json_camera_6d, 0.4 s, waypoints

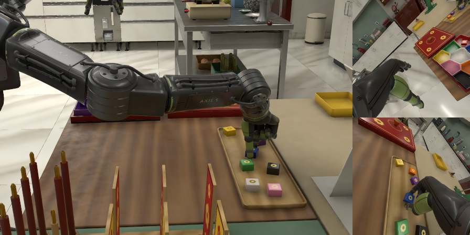R 189 81 1078, 1 93 37, 41 -34 84, 12, tips 15 29 125, 16 68 126, 6 44 69, -10 41 61, -21 40 56. L -262 -380 1558, 1 93 37, -100 -1 4, 96, tips 15 12 123, 21 -106 124, 4 -106 125, -13 -107 122, -28 -104 102. Base. Camera 495, -1 -93 -37
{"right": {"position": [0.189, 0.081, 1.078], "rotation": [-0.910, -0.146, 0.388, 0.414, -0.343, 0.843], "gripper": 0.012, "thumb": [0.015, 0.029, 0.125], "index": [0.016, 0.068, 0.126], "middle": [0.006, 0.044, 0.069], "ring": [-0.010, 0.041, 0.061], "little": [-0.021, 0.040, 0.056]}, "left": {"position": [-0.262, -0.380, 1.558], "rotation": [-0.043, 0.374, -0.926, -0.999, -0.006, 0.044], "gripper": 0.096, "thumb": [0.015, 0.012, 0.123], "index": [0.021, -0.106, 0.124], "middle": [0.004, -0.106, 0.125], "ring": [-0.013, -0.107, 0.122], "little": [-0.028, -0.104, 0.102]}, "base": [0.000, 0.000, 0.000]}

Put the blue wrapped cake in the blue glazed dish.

{"right": {"position": [0.188, 0.071, 1.075], "rotation": [-0.910, -0.146, 0.388, 0.414, -0.343, 0.843], "gripper": 0.000, "thumb": [0.016, 0.035, 0.124], "index": [0.016, 0.062, 0.125], "middle": [0.006, 0.044, 0.069], "ring": [-0.010, 0.041, 0.061], "little": [-0.021, 0.040, 0.056]}, "left": {"position": [-0.262, -0.380, 1.558], "rotation": [-0.043, 0.373, -0.927, -0.999, -0.006, 0.044], "gripper": 0.096, "thumb": [0.015, 0.012, 0.123], "index": [0.021, -0.106, 0.124], "middle": [0.004, -0.106, 0.125], "ring": [-0.013, -0.107, 0.122], "little": [-0.028, -0.104, 0.102]}, "base": [0.000, 0.000, 0.000]}
